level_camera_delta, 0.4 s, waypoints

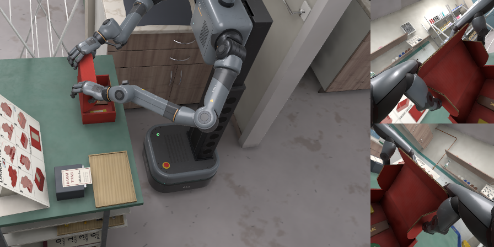R -206 1398 1291, -32 89 -32, -64 -45 -62, 54, tips 16 11 123, 27 82 125, 6 82 125, -16 82 121. L -165 1398 1115, -43 89 13, 86 45 -24, 54, tips 15 -11 123, 27 -82 124, 6 -82 125, -16 -83 121. Base. Camera 1580, 16 79 59, 98 -20 0

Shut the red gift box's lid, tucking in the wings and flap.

R504501501499500505499t502501500i500500500m500500500r500501500 L503502502499501505499t503499500i500500500m500500500r500500500 B500500500
